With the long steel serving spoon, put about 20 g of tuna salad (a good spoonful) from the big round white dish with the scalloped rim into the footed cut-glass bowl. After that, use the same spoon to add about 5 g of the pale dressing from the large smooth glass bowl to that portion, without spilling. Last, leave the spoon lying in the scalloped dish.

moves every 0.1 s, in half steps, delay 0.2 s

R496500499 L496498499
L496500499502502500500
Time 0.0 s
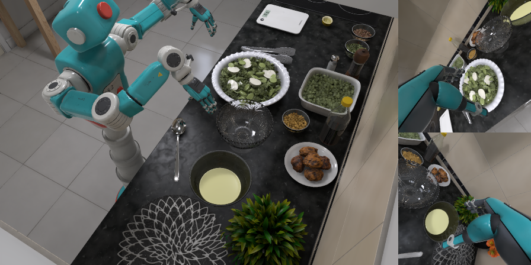C554 R494674401500600500588500452064t510492581i514569582m503570583r492570580l481569568e436661384 L495677483500600500412500548064t510508581i514431582m503430583r492430580l481431568e457679522

L500500498505506495500
L503502495512516491500
L508504492523526484500
L512506489532536478500
L518508488541546472500
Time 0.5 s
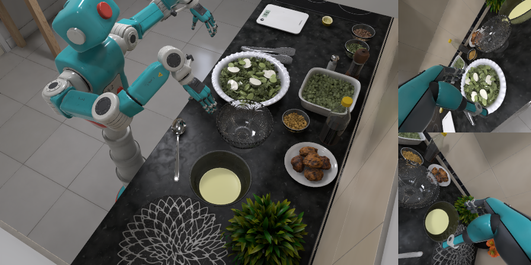C554 R494674401500600500588500452064t510492581i514569582m503570583r492570580l481569568e436661384 L496677483503600504415501552064t510508581i514431582m503430583r492430580l481431568e457678522

L522510487550556468500
L524512488559564464500
L526514488567572462500
L528514489575578460500e498476502
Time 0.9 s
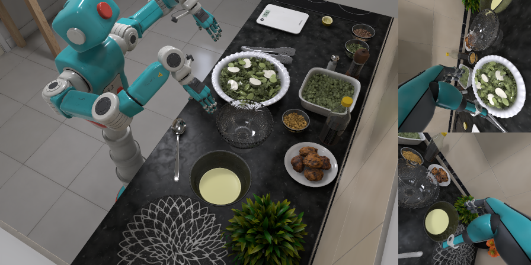C554 R494674401500600500588500452064t510492581i514569582m503570583r492570580l481569568e436661384 L501679481527592527435496576064t510508581i514431582m503430583r492430580l481431568e457674523

L528516489581582461500e494472501
L525514492585584460500e487468505
L521518493588584463500e487472505
L515520494588584463500e486476503
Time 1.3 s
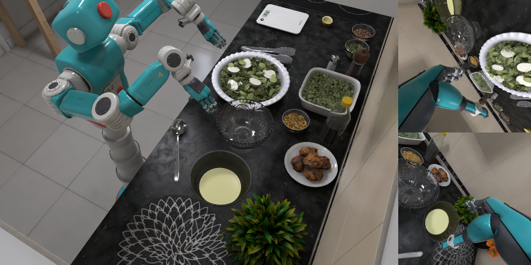C554 R494674401500600500588500452064t510492581i514569582m503570583r492570580l481569568e436661384 L508681479569559542477463590064t510508581i514431582m503430583r492430580l481431568e456670523

L509522494587582468500e486478503
L501522496584580471500e484480504
L497524495578574472500e486486503
L491524496570568476500e486488503
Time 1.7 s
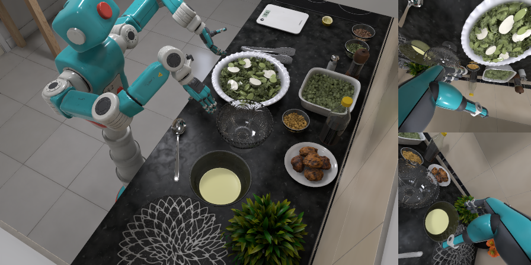C554 R494674401500600500588500452064t510492581i514569582m503570583r492570580l481569568e436661384 L514684477598517514507416554064t510508581i514431582m503430583r492430580l481431568e453664524

L487524497563562479500e486490503
L485522499553554482500e488494503
L484520500542544484500e490494502
L485514499532534489500e494498501
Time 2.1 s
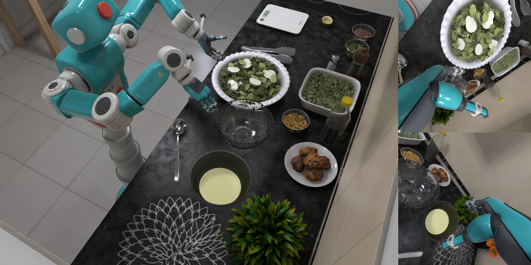C554 R494674401500600500588500452064t510492581i514569582m503570583r492570580l481569568e436661384 L513689475595504469505400502064t510508581i514431582m503430583r492430580l481431568e449660525

L487510499523524493500
L492506500513512495500
hold
L496500499500500500500
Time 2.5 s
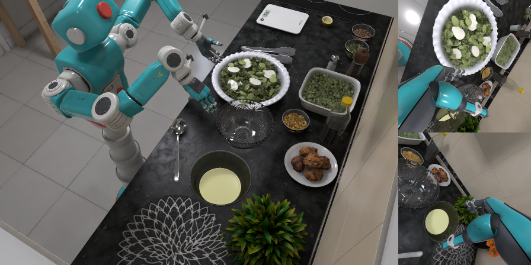C554 R494674401500600500588500452064t510492581i514569582m503570583r492570580l481569568e436661384 L510692474585506447493403477064t510508581i514431582m503430583r492430580l481431568e447658525

L496498499
hold
hold
hold
hold
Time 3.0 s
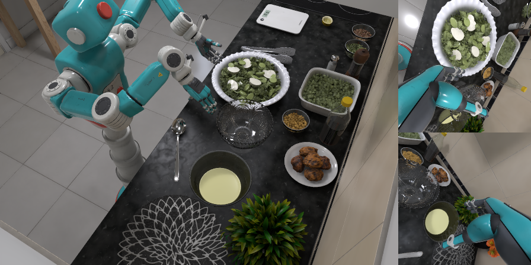C554 R494674401500600500588500452064t510492581i514569582m503570583r492570580l481569568e436661384 L510693474584507446492403476064t510508581i514431582m503430583r492430580l481431568e446658525

L492498500
hold
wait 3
R498498498498498498500
R503494497494492493500
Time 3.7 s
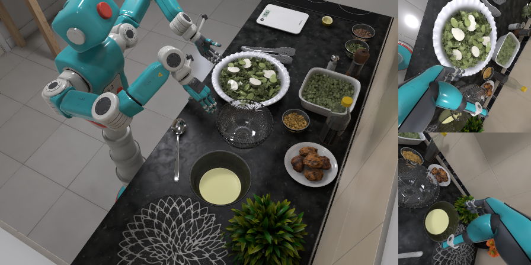C554 R494674401500600500588500452064t510492581i514569582m503570583r492570580l481569568e436661384 L510692474584507446492403476064t510508581i514431582m503430583r492430580l481431568e446658525

R511490493486486485500
R519484492477478479500
R524476490467470473500
R531468491458462467500
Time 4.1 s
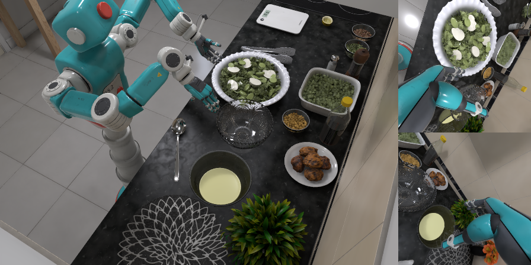C554 R497673400507600493591491459064t510492581i514569582m503570583r492570580l481569568e435661383 L510692474584507446492403476064t510508581i514431582m503430583r492430580l481431568e446658525

R533458492444454461500e495510489
R533448499431448456500e495514487
R528438508417444451500e493510485
R520434518400444447500e490512482
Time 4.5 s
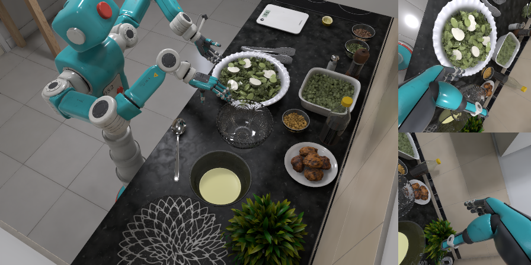C554 R505665398536587467591460495064t510492581i514569582m503570583r492570580l481569568e434661381 L510692474584507446492403476064t510508581i514431582m503430583r492430580l481431568e446658525

R512438524385450446500e492516483
R504452528379460448500e494524485
R496468536375468448500e494532485
R484480549369474446500e495532487
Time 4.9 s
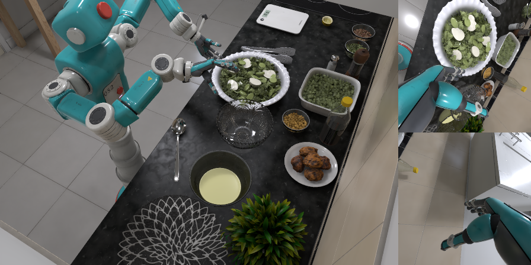C554 R511651401577529443563453562064t510492581i514569582m503570583r492570580l481569568e432664377 L510692474584507446492403476064t510508581i514431582m503430583r492430580l481431568e446658525

R470498564360476442500e493532485
R456518578355476439500e491534486 Le504504499
R446544586352474435500
R438572586351474433500
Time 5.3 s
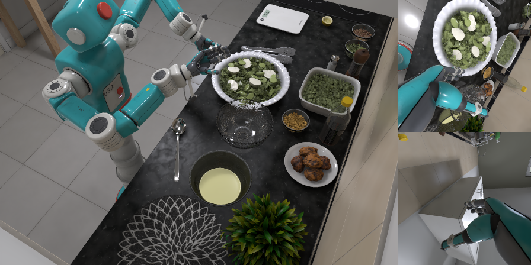C554 R507647413582449472539513591064t510492581i514569582m503570583r492570580l481569568e430670374 L510692474584507446492403476064t510508581i514431582m503430583r492430580l481431568e446658525

R430600582351472431500
R427622568353468431500
R427640549357464430500
R429650529362462433500e483536489
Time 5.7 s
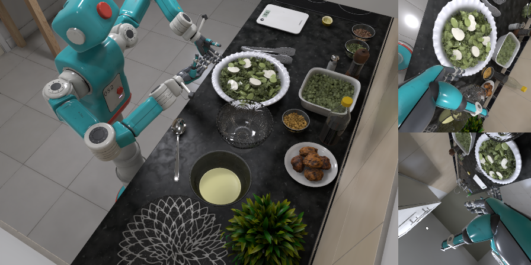C554 R494663433546433558548574548064t510492581i514569582m503570583r492570580l481569568e428676371 L510692474584507446492403476064t510508581i514431582m503430583r492430580l481431568e446658525

R433654505366458436500e484534491
R443648482374456443500e484532493
R451638464382456449500e484526493
R459622448387458454500e485524495
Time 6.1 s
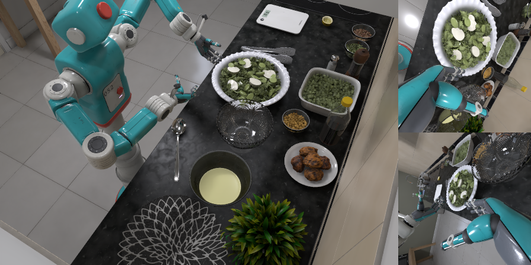C554 R479697438505505600577563493064t510492581i514569582m503570583r492570580l481569568e424683368 L510692474584507446492403476064t510508581i514431582m503430583r492430580l481431568e446658525

R467602438395460460500e485522495
R475582434405464468500e487518497
R479564435416468474500e489516498
R484548438426474480500e489514496
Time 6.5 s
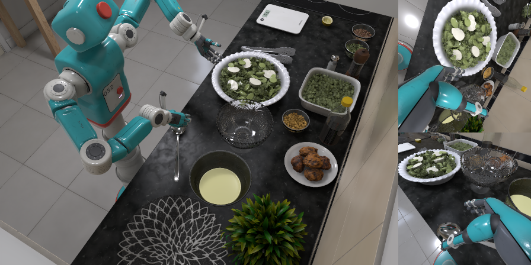C554 R472723426492575565596524484064t510492581i514569582m503570583r492570580l481569568e420688367 L510692474584507446492403476064t510508581i514431582m503430583r492430580l481431568e446658525

R488534445437478484500e491512498
R490522455448484487500e494508499
R492514463459488489500e494506499
R494508473472492492500e496506501
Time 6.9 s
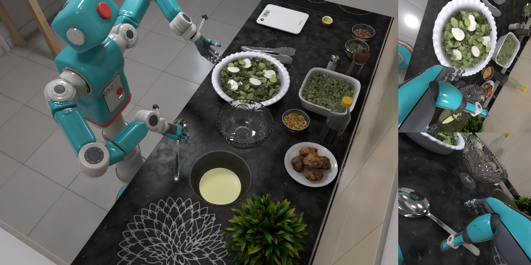C554 R469733413496598519600505495064t510492581i514569582m503570583r492570580l481569568e418691366 L510692474584507446492403476064t510508581i514431582m503430583r492430580l481431568e446658525

R494504485483494496500
hold
hold
hold
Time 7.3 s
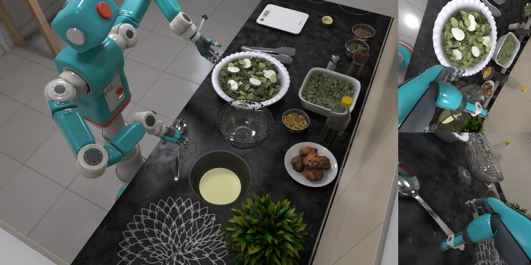C554 R468735407500600500600500500064t510492581i514569582m503570583r492570580l481569568e416693366 L510692474584507446492403476064t510508581i514431582m503430583r492430580l481431568e446658525

hold
R496498499
hold
R496498499
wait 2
R496506499t500509501i500491501m500490500r500491500l500493504
R495514497500502500500t500512501i500488501m500488500r500488500l500491504
R497528497t500512500i500488500m500488500r500489500l500490503
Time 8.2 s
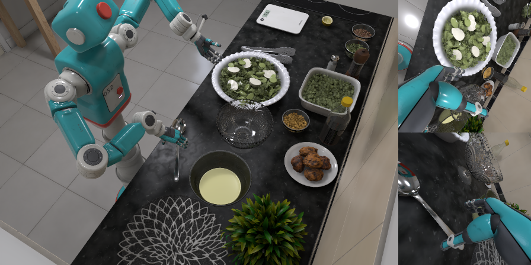C554 R468734407500600500600500500064t510492581i514569582m503570583r492570580l481569568e416692366 L510692474584507446492403476064t510508581i514431582m503430583r492430580l481431568e446658525

R499538496500502500500t500510500i500491500m500490500r500489500l500491501
R499542496t500504500i500497500m500495500r500495500l500493501
R497542497500502500500t500504500i500496500m500496500r500496500
R497540497t501514498i500493499m500497499r500498500
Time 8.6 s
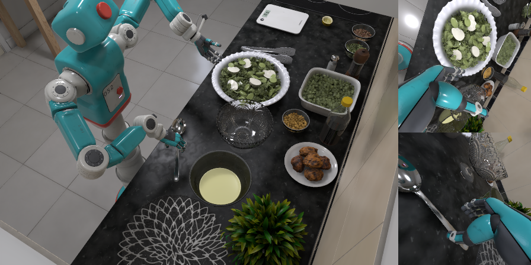C554 R468740407500600500600500498039t510506582i514555583m503555583r492556580l481556572e416695366 L510692474584507446492403476064t510508581i514431582m503430583r492430580l481431568e446658525

R498534498t500502500i500498500m500498500
R498524498
R498514498i500502500
R496506501
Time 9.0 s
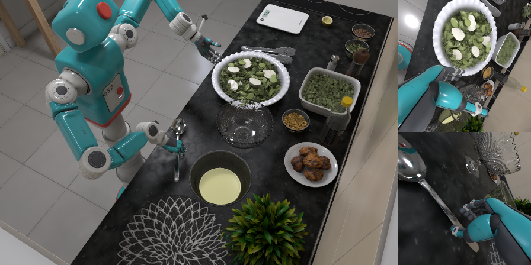C554 R469748406500600500600500498024t511516582i514549583m503551582r492552580l481553572e415699368 L510692474584507446492403476064t510508581i514431582m503430583r492430580l481431568e446658525

R496502501
hold
hold
hold
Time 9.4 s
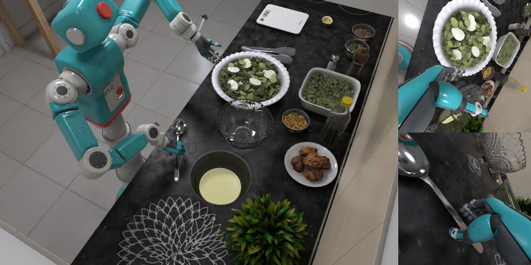C554 R468750407500600500600500498031t510511582i514551583m503551583r492552580l481553573e415700369 L510692474584507446492403476064t510508581i514431582m503430583r492430580l481431568e446658525

R498500498
R500506498
R500510498500500498500
R498510498
R498510498
R498510498
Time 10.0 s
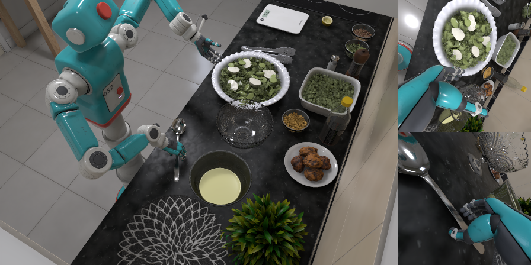C554 R469752406500600500600500498031t510510582i514551583m503551583r492552580l481553573e415701369 L510692474584507446492403476064t510508581i514431582m503430583r492430580l481431568e446658525

R496508501
R496498499
R498498498m500501500
hold
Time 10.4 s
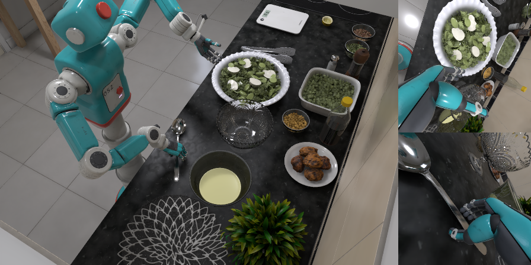C554 R469753406501600500600499498031t510510582i514551583m503551583r492552580l481553573e415701370 L510692474584507446492403476064t510508581i514431582m503430583r492430580l481431568e446658525

hold
hold
hold
Rt501511500i500491500m500490500r500502500l500502500
